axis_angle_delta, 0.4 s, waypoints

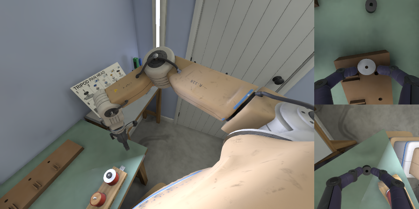R 388 -68 78, 0 0 -100, -100 4 0, 15, tips 0 -16 145, 0 16 147. L 418 500 30, -1 0 -100, 92 38 -1, 38, tips 0 29 130, 0 -26 130. Base. Camera 85 -47 611, 58 -44 -69, -60 -80 0

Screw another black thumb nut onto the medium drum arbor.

right position: 0.0 0.0 0.0; rotation: 0.35 -0.58 -0.73 0.1; gripper: 0.1; thumb: 0.0 0.7 -0.3; index: 0.0 -1.3 -0.4
left position: 0.0 0.0 -0.8; rotation: 0.36 -0.93 -0.06 0.3; gripper: 3.9; thumb: 0.0 0.1 0.0; index: 0.0 -0.2 0.1
